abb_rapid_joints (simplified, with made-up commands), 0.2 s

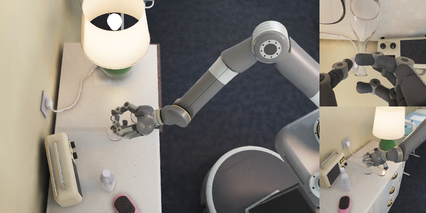R joints -27 61 32 101 10 -39 -112, 499 636 153, 41 76 -50, -88 47 1, 42, tips 0 -57 176, 30 -20 143, 0 8 177, -30 -20 143. Torso joints 861. Camera 33 813 1423, 33 -26 -91, -48 -87 8
MoveAbsJ [-26.8,61.5,32.3,101.1,9.6,-38.9,-112.3], v10, fine, tool0;
g_MoveTo 42.1;
Set_thumb [0.0,-57.0,176.0];
Set_index [30.3,-20.3,143.3];
Set_middle [0.0,8.4,177.2];
Set_ring [-30.3,-20.3,143.3];
Set_torso [860.5];

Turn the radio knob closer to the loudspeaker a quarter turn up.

MoveAbsJ [-27.3,61.9,32.1,100.0,9.6,-38.4,-112.4], v30, fine, tool0;
g_MoveTo 42.5;
Set_thumb [0.0,-57.6,176.0];
Set_index [30.3,-20.4,144.0];
Set_middle [0.0,8.8,177.0];
Set_ring [-30.3,-20.4,144.0];
